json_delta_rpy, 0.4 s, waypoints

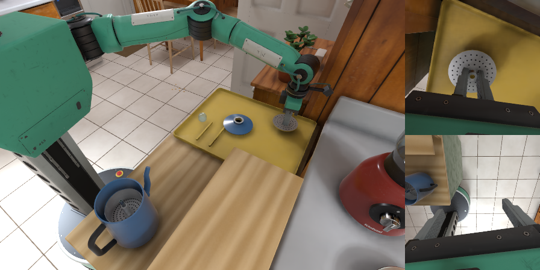R 449 -411 1205, 0 0 -100, 0 -100 0, 110. L 780 393 904, 1 0 -100, 0 -100 0, 17. Base. Camera 731 -258 1459, -28 61 -74, 92 40 -2

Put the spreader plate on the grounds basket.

{"right": {"position": {"x": -0.8, "y": -0.2, "z": 0.3}}, "left": {"position": {"x": -10.0, "y": -15.7, "z": 115.0}, "grip": 0.00}, "base": {"forward": -0.1, "left": 0.0, "turn_left": 0.0}}
